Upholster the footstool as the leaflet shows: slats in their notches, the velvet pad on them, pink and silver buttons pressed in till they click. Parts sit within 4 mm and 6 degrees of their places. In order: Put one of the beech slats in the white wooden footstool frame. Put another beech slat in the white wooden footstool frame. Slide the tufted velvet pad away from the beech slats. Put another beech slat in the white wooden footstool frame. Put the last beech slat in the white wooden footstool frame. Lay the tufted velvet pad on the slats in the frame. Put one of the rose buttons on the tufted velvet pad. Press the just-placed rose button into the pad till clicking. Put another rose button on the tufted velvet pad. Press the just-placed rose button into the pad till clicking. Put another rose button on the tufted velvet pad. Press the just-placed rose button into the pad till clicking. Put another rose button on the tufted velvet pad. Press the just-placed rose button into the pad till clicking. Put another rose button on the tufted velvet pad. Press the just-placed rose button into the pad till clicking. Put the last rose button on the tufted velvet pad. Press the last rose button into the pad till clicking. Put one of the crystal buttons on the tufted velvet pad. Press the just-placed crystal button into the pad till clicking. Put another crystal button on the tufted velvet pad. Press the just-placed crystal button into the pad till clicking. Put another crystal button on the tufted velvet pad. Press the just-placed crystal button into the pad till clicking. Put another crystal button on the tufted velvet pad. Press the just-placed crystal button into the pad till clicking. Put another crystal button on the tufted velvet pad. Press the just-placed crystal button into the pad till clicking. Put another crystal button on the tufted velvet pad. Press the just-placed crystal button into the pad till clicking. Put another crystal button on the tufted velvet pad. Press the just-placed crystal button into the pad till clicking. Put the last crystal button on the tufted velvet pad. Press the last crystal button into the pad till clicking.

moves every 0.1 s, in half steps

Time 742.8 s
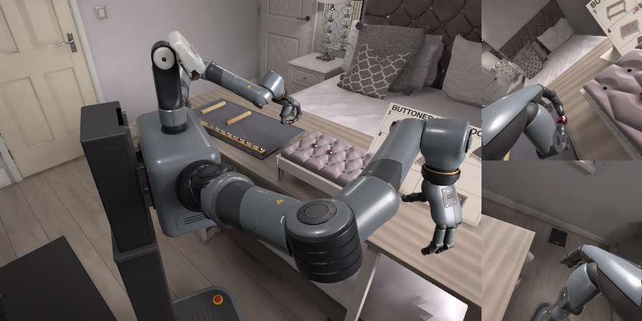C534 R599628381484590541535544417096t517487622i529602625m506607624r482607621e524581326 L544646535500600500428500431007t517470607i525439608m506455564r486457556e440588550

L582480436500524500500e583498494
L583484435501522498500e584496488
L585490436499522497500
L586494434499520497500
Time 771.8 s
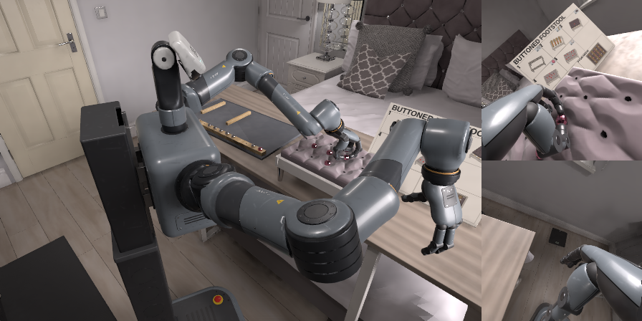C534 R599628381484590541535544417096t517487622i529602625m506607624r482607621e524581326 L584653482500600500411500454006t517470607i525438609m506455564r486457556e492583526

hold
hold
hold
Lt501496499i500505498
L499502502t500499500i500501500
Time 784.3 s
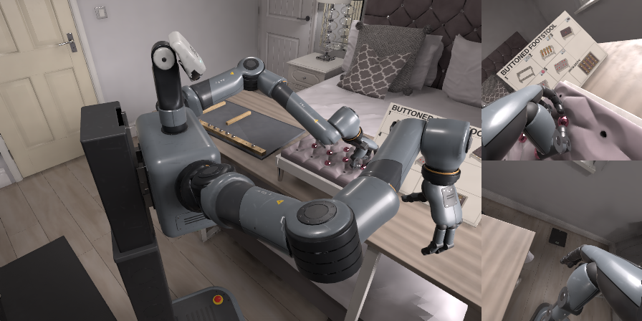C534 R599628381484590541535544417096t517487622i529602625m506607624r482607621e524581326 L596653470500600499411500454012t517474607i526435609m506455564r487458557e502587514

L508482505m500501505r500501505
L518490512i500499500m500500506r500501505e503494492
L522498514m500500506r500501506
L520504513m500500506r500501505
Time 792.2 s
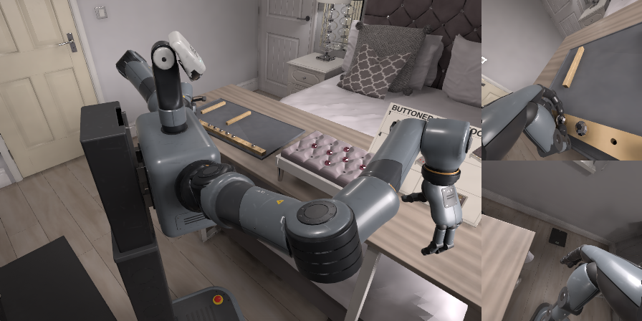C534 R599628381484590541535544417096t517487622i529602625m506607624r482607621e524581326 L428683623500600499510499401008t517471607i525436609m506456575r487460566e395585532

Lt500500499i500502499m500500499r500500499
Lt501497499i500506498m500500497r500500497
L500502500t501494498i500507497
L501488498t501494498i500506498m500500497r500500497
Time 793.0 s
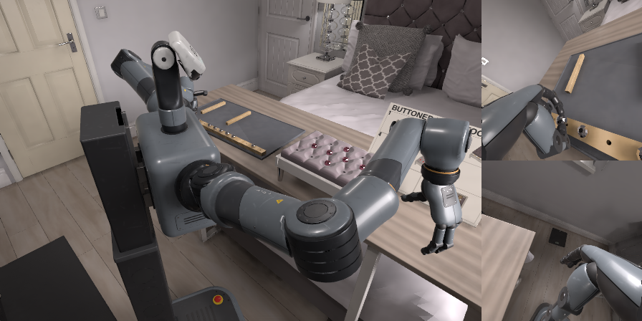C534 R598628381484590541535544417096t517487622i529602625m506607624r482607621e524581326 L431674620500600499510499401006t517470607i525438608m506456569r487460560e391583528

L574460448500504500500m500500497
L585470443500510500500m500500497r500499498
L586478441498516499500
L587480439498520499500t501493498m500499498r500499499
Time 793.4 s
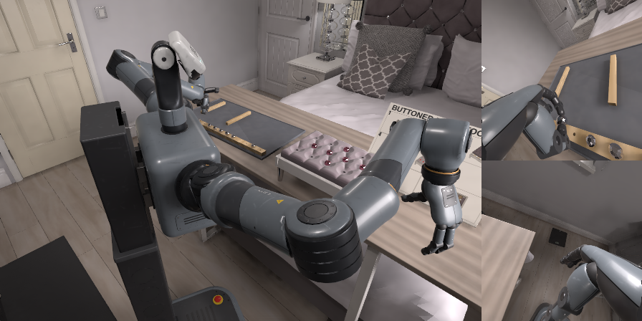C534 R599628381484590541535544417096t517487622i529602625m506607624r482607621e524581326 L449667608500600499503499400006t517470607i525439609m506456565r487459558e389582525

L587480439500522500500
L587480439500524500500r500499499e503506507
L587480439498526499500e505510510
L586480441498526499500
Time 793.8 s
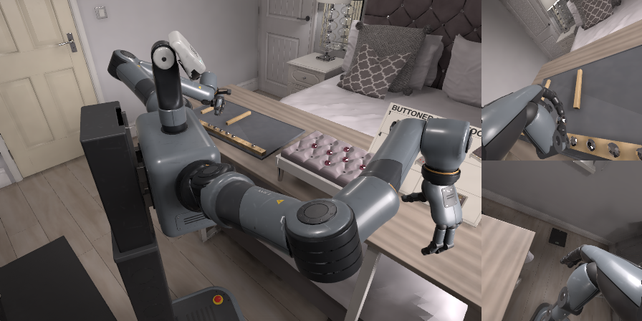C534 R599628381484590541535544417096t517487622i529602625m506607624r482607621e524581326 L468662594500600499485499401007t516470607i525439609m506455564r487458557e390583526

L587482439498528499500
L587482439500528500500
L587480439500528500500
L587480439498530499500
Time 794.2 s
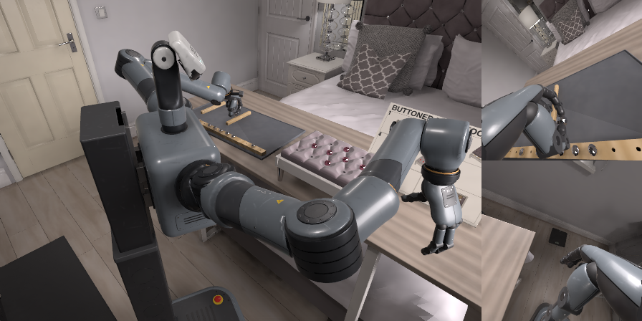C534 R599628381484590541535544417096t517487622i529602625m506607624r482607621e524581326 L484658582499600500467499406007t516470607i525439609m506455564r486458557e394583531

L587480439498530499500
L588480438500530500500
L585482438501530498500
L584480440499530497500
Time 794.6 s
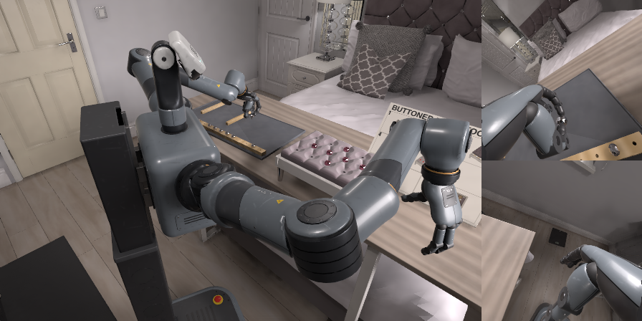C534 R599628381484590541535544417096t517487622i529602625m506607624r482607621e524581326 L506654567499600500444500417007t516470607i525439609m506455564r486458557e403584538

L587480439498530499500
L587480439500528500500
L587482439500528500500
L587480439501526498500
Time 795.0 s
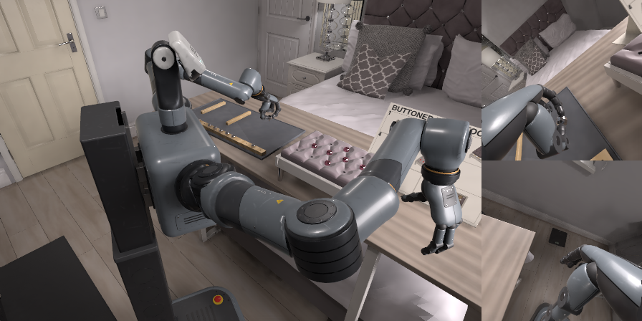C534 R599628381484590541535544417096t517487622i529602625m506607624r482607621e524581326 L525649553499600500427499432007t516470607i525439609m506455564r486458557e417586546

L585480438501526498500
L585480438500524500500e579500518
L585482438500522500500e586494510
L587482439501520498500e587498506
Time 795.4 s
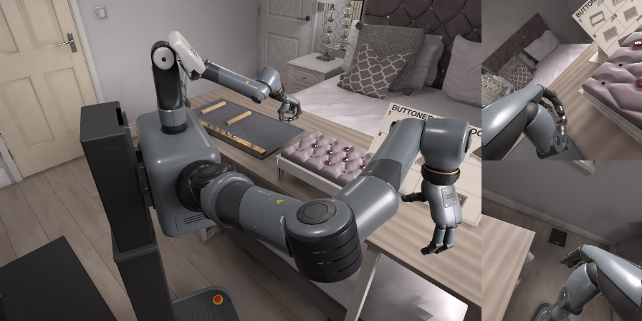C534 R599628381484590541535544417096t517487622i529602625m506607624r482607621e524581326 L544645540499600500415499447007t516470607i525439609m506455564r486458557e435586550

L585486438499516497500
L584492440499510497500
L576502445
L554522461
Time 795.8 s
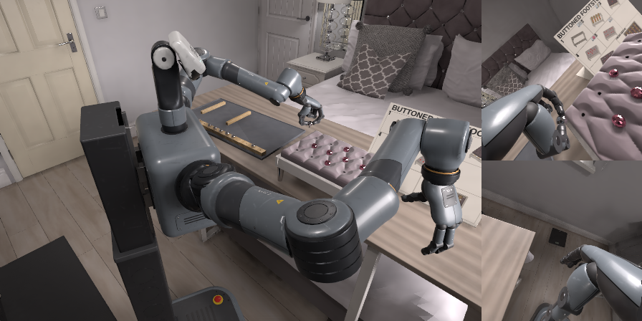C534 R599628381484590541535544417096t517487622i529602625m506607624r482607621e524581326 L562644526500600500411500454007t516470607i525439609m506455564r486458557e455588549

L527536480
L509528494
L500510500
hold
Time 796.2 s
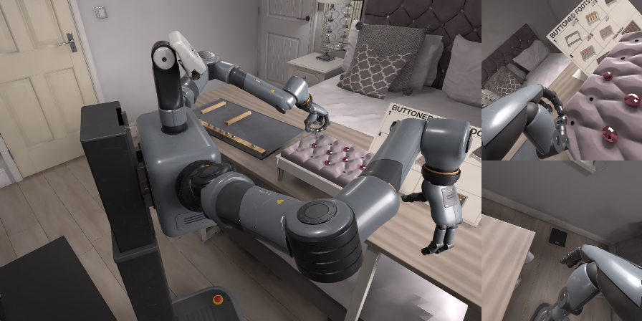C534 R599628381484590541535544417096t517487622i529602625m506607624r482607621e524581326 L566649524500600500411500454007t516470607i525439609m506455564r486458557e460590548

hold
hold
hold
hold
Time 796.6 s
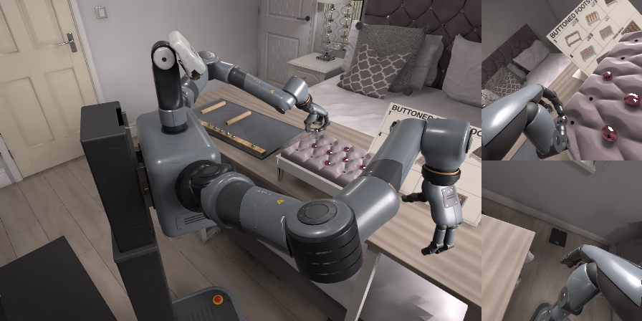C534 R599628381484590541535544417096t517487622i529602625m506607624r482607621e524581326 L566649524500600500411500454007t516470607i525439609m506455564r486458557e460590548

L502500497
L504502493
L507502490
L505504492
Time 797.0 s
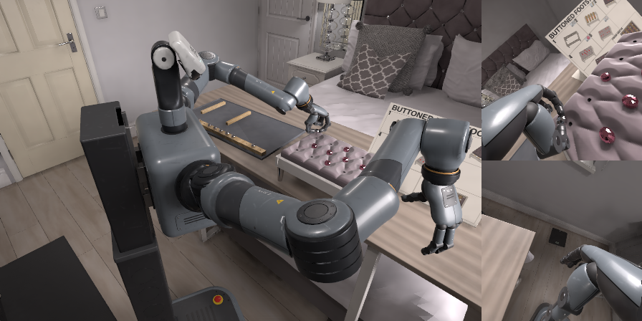C534 R599628381484590541535544417096t517487622i529602625m506607624r482607621e524581326 L566649522500600500411500454007t516470607i525439609m506455564r486458557e461590548

L503506495502500501500
L500510500
L500508500
L500508500
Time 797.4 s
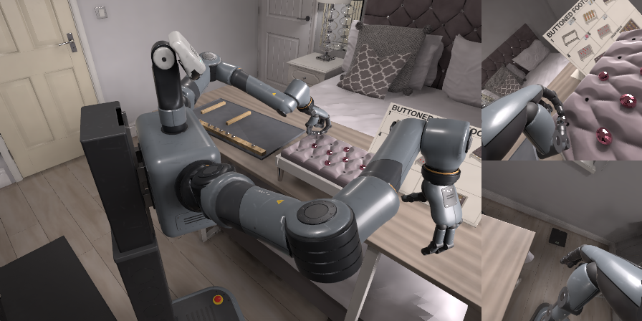C534 R599628381484590541535544417096t517487622i529602625m506607624r482607621e524581326 L567651522500600501411500454007t516470607i525439609m506455564r486458557e462591548

L498506499t503494498i500508495m500500499
L498506499
L500506500e501496498
L500508500
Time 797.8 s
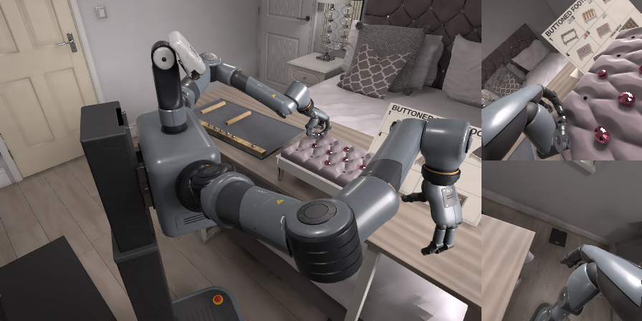C534 R599628381484590541535544417096t517487622i529602625m506607624r482607621e524581326 L567652522500600501411500454007t518470607i525439609m506455563r486458557e462591548

hold
hold
Li499507496
L500502500t501497499i500504498
L500504500t500501500i500501500
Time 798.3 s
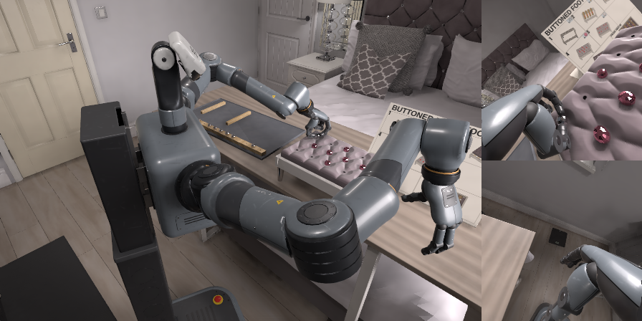C534 R599628381484590541535544417096t517487622i529602625m506607624r482607621e524581326 L567653522500600501411500454007t518471607i525439609m506455563r486458557e462591548

L500504500i500499500
Lt500502500i500498500
Lt500502500i500497500
Lt500504500i500497500
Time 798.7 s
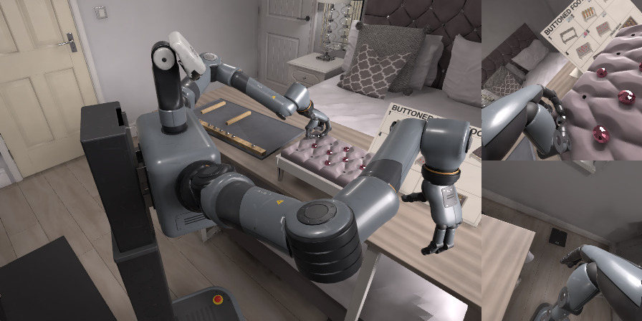C534 R599628381484590541535544417096t517487622i529602625m506607624r482607621e524581326 L567654522500600501411500454011t517473607i525437609m506455563r486458557e462592548

L500488500i500495500m500500501r500500501
L502478501m500501505r500501505
L508482505m500502507r500501505
L516492513m500501507r500501505
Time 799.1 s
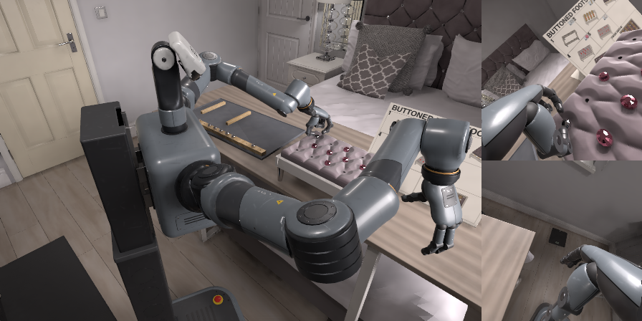C534 R599628381484590541535544417096t517487622i529602625m506607624r482607621e524581326 L568651522500600501411500454015t517476607i526432609m506456568r487459561e463591547

L522500514m500500506r500501505
L522504514m500500505r500501505
L512516508m500500503
L503522502
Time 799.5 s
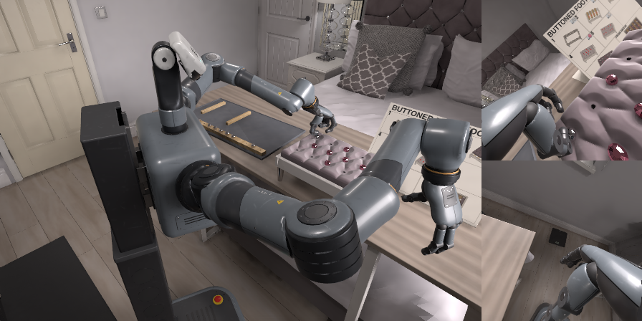C534 R599628381484590541535544417096t517487622i529602625m506607624r482607621e524581326 L572652525500600500411500454015t517476607i526432609m506457574r487460566e465592547

L497520501t500500501
hold
hold
hold
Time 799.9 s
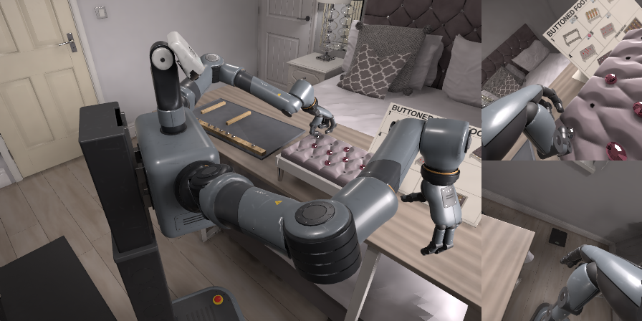C534 R598628381484590541535544417096t517487622i529602625m506607624r482607621e524581326 L572652525500600500411500454014t517475606i526432609m506456575r487460567e465592547

L501494503t500501503
L496474507
L471462522e462474507
L440464537500498500500t500500499
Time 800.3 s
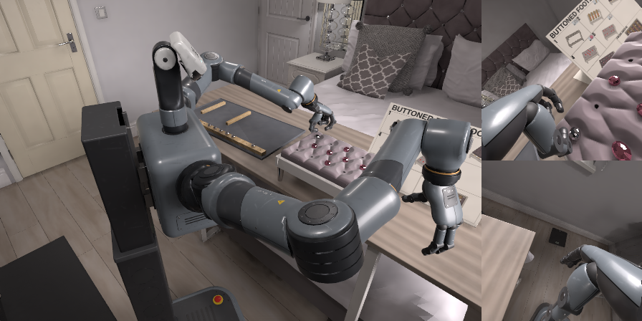C534 R599629381484590541535544417096t517487622i529602625m506607624r482607621e524581326 L569648527499600500411500454015t517476609i526432609m506456575r487460567e462590547

L418478549498494499500
L409500556500490500500
L409512560500484500500
L412516559499480502500
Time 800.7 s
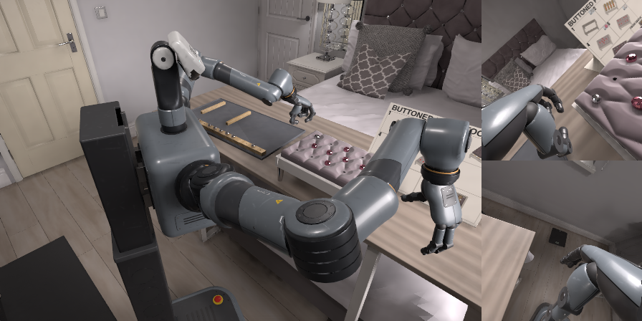C534 R598628381484590541535544417096t517487622i529602625m506607624r482607621e524581326 L550646539501600500415501447015t517476607i526432609m506456575r487460567e441588550

L411516557499478502500
L409514556499476502500
L408514557500474500500
L410516558500472500500
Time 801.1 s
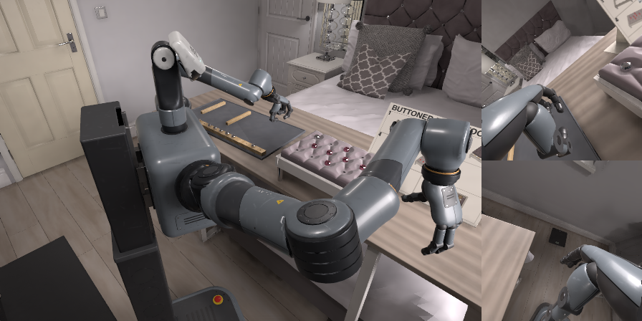C534 R599628381484590541535544417096t517487622i529602625m506607624r482607621e524581326 L530650552501600500426500432015t517476607i526432609m506456575r487460567e422587548

L412518559499470502500
L410518558499470502500
L411516557501470503500
L411516557501470503500
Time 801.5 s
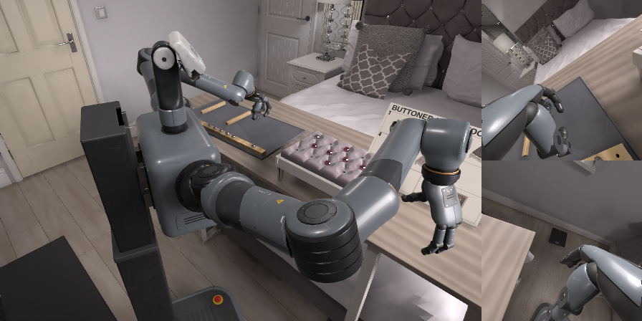C534 R599628381484590541535544417096t517487622i529602625m506607624r482607621e524581326 L511653565500600500444500417015t517476607i526432609m506456575r487460567e407585541

L408516557500470500500e446498465
L408516557500468500500
L411516557500468500500
L410518558500470500500
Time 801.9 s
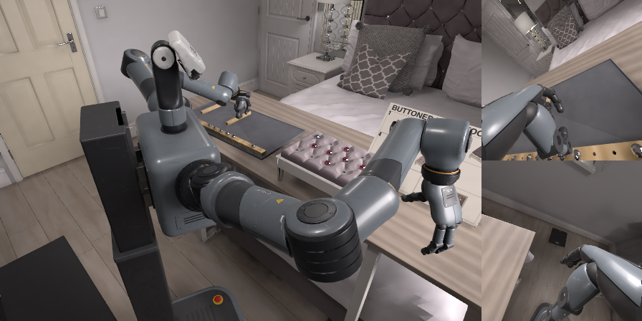C534 R598628381484590541535544417096t517487622i529602625m506607624r482607621e524581326 L493657576500600500462500407015t517476607i526432609m506456575r487460567e396584533

L410516558500472500500
L410516558501472503500
L411516557501472503500e479500477
L410516558500474500500
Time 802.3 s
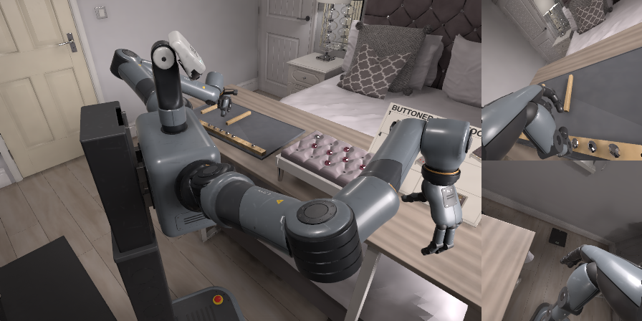C534 R599628381484590541535544417096t517487622i529602625m506607624r482607621e524581326 L471661591500600500486500401015t517476607i526432609m506456575r487460567e390582527

L410516558500476500500
L408518557502476501500
L409518556502480501500
L411520557500484500500e493502493
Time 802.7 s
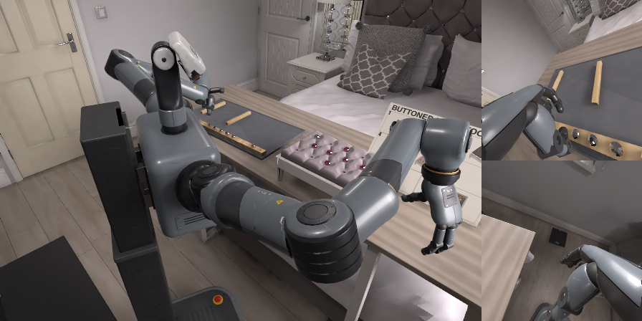C534 R599628381484590541535544417096t517487622i529602625m506607624r482607621e524581326 L454664602500600500502500400015t517476607i526432609m506456575r487460567e388581523

L415524554500490500500e497506501
L422530550e501502503
L445540533
L473542516
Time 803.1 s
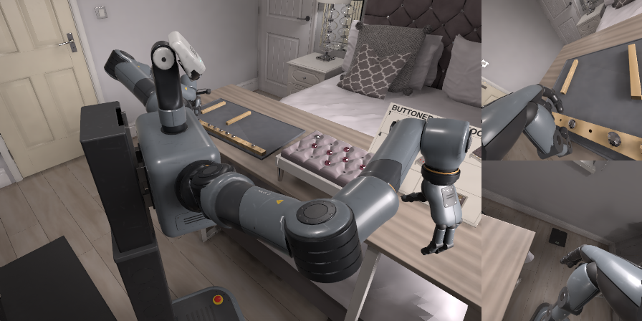C534 R598628381484590541535544417096t517487622i529602625m506607624r482607621e524581326 L435672614501600499508499400015t517476607i526432609m506456575r487460567e388582524

L491528506
hold
L501500498
hold
